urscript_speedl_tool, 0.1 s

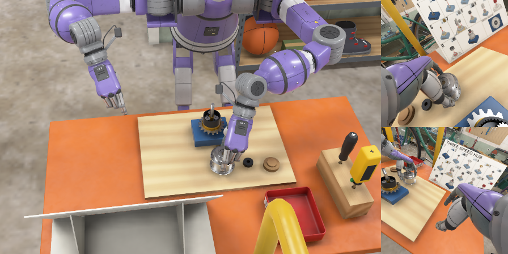R -173 962 937, 25 97 7, 27 0 -96, 34, tips 15 13 125, 15 81 126, 6 44 74, -10 40 66. L 121 1063 826, -23 97 0, 7 2 100, 47, tips 15 -4 125, 15 -89 125, 6 -43 74, -10 -40 66. Camera 1119, 2 75 66, 100 -2 0

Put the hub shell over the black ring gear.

speedl(in_tool([0.000, 0.000, 0.000, 0.00, 0.00, 0.00]), a=5) # right
rq_move(164) # right
set_thumb([0.000, 0.000, 0.000]) # right
set_index([0.000, 0.000, 0.000]) # right
set_middle([0.000, 0.000, 0.000]) # right
set_ring([0.000, 0.000, 0.000]) # right
speedl(in_tool([0.000, 0.000, 0.000, 0.00, 0.00, 0.00]), a=5) # left
rq_move(177) # left
set_thumb([0.001, -0.039, -0.001]) # left
set_index([0.000, 0.039, 0.000]) # left
set_middle([0.000, 0.001, -0.018]) # left
set_ring([0.000, 0.000, -0.031]) # left
